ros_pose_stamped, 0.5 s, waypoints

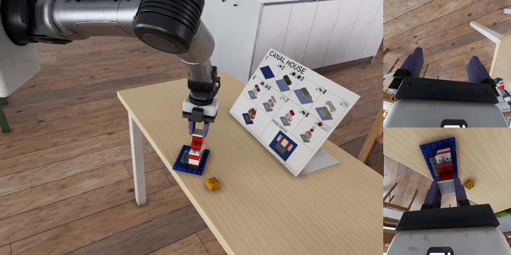R 76 -605 126, 0 0 -100, -19 -98 0, 31. L 521 177 300, 7 -6 -100, 7 -100 7, 94. Base. Camera -675 -606 640, 83 3 -56, 6 -100 5
right_pose: {position: {x: 0.0757, y: -0.6052, z: 0.1262}, orientation: {x: 0.995, y: -0.096, z: 0.000, w: 0.000}}
right_gripper: {position: 0.0309}
left_pose: {position: {x: 0.5206, y: 0.1770, z: 0.2997}, orientation: {x: 0.998, y: 0.035, z: 0.035, w: 0.032}}
left_gripper: {position: 0.0940}
base: {forward: 0.0000, left: 0.0000, turn_left: 0.000}

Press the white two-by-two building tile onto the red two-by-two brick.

right_pose: {position: {x: 0.0757, y: -0.6042, z: 0.1177}, orientation: {x: 0.995, y: -0.096, z: 0.000, w: 0.001}}
right_gripper: {position: 0.0002}
left_pose: {position: {x: 0.5207, y: 0.1773, z: 0.2997}, orientation: {x: 0.998, y: 0.035, z: 0.035, w: 0.032}}
base: {forward: 0.0000, left: -0.0001, turn_left: 0.000}
